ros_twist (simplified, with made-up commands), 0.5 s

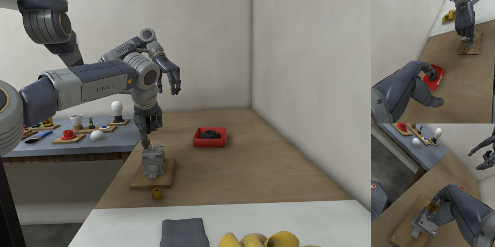R 360 209 96, 0 -2 -100, -41 91 -2, 14, tips 15 27 124, 15 67 126, 6 43 73, -10 40 65, -21 39 59. L 322 500 206, 0 0 -100, -88 48 0, 74, tips 15 -2 124, 24 -92 126, 6 -91 126, -10 -40 66, -21 -39 59. Base. Camera 692 -389 326, -31 91 -26, 95 30 -6

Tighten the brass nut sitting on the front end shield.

right_twist: {linear: {x: 0.000, y: 0.000, z: 0.003}, angular: {x: 0.01, y: 0.00, z: 0.52}}
right_gripper: {position: 0.000}
right_thumb: {thumb_x: 0.001, thumb_y: 0.024, thumb_z: -0.006}
right_index: {index_x: 0.003, index_y: -0.026, index_z: -0.008}
right_middle: {middle_x: 0.000, middle_y: 0.000, middle_z: -0.003}
right_ring: {ring_x: 0.000, ring_y: 0.000, ring_z: -0.004}
right_little: {little_x: 0.000, little_y: 0.000, little_z: -0.003}
left_twist: {linear: {x: 0.000, y: 0.000, z: 0.000}, angular: {x: 0.00, y: 0.00, z: 0.00}}
left_gripper: {position: 0.074}
left_thumb: {thumb_x: 0.000, thumb_y: 0.000, thumb_z: 0.000}
left_index: {index_x: 0.000, index_y: 0.000, index_z: 0.000}
left_middle: {middle_x: 0.000, middle_y: 0.000, middle_z: 0.000}
left_ring: {ring_x: 0.000, ring_y: 0.000, ring_z: 0.000}
left_little: {little_x: 0.000, little_y: 0.000, little_z: 0.000}
cmd_vel: {linear: {x: 0.000, y: 0.000}, angular: {z: 0.000}}
